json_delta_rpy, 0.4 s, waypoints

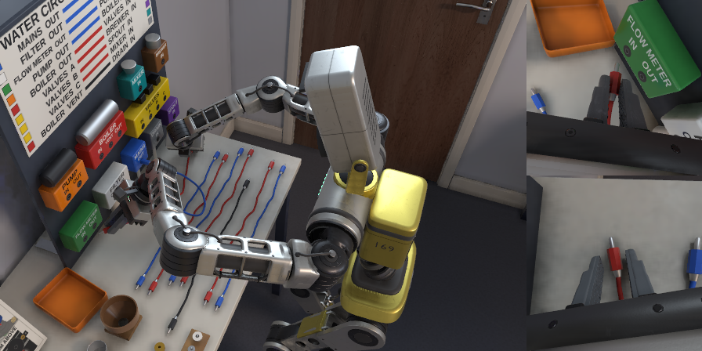R 599 -216 18, 16 -50 -85, -95 -30 0, 28. L 602 216 140, 53 48 -70, 75 -65 12, 13. Base. Camera -33 853 1265, 22 -63 -75, -94 -35 2

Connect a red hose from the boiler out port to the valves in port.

{"right": {"position": {"x": -0.9, "y": -0.3, "z": 0.1}, "rotation": {"roll": 0.0, "pitch": 0.0, "yaw": -0.5}, "grip": 0.18}, "left": {"position": {"x": 0.0, "y": 0.0, "z": 0.1}, "grip": 0.00}, "base": {"forward": 0.1, "left": 0.0, "turn_left": 0.0}}
